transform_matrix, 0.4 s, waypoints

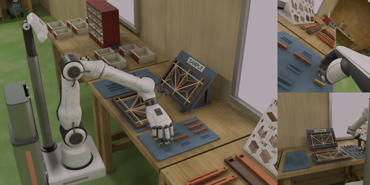R 494 -149 31, 1 -10 -99, 10 -99 10, 12, tips 22 50 176, 34 83 178, 9 83 178, -14 57 94, -30 55 85. Base. Camera -160 -1535 1233, 30 80 -51, 93 -36 -2
matrix: 0.995 0.103 0.007 0.494 0.103 -0.989 -0.104 -0.149 -0.004 0.104 -0.995 0.031; gripper: 0.012; thumb: 0.022 0.050 0.176; index: 0.034 0.083 0.178; middle: 0.009 0.083 0.178; ring: -0.014 0.057 0.094; little: -0.030 0.055 0.085
base: 0.000 0.000 0.000

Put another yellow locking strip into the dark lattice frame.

matrix: 0.995 0.098 0.013 0.494 0.099 -0.989 -0.109 -0.150 0.002 0.110 -0.994 0.024; gripper: 0.013; middle: 0.009 0.084 0.178; ring: -0.014 0.057 0.093; little: -0.030 0.055 0.084
